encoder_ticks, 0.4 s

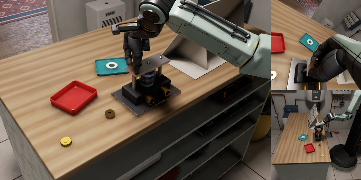R joints -18 14 97 -30 -90 52, 632 84 151, -1 0 -100, 77 -64 -1, 19, tips 20 36 148, 31 74 150, 7 74 149, -14 50 69. Torso joints 835. Camera 208 685 628, 45 -64 -62, -81 -58 2
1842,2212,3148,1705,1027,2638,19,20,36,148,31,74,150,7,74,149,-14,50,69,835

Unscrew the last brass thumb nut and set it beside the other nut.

1932,2159,3221,1931,1165,2236,4,20,57,141,29,63,146,7,64,146,-14,52,68,835
